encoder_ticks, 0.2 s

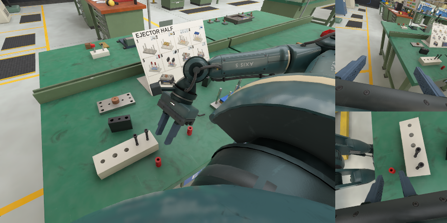R joints 73 95 -83 137 -70 61 -46, 281 -241 127, 1 54 -84, 98 -15 -8, 36. L joints -30 31 76 133 -66 83 -35, 278 390 265, 79 -53 -32, -56 -83 0, 110. Torso joints 387. Base. Head -46 45. Camera 86 -58 498, 49 -50 -71, -72 -70 0
2875,3125,1105,3603,1250,2739,1526,36,1704,2397,2912,3562,1292,2990,1649,110,387,0,0,2048,1528,2561

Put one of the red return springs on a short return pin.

2856,3070,1096,3610,1210,2732,1484,36,1705,2397,2912,3562,1292,2990,1649,110,387,0,0,2048,1529,2561
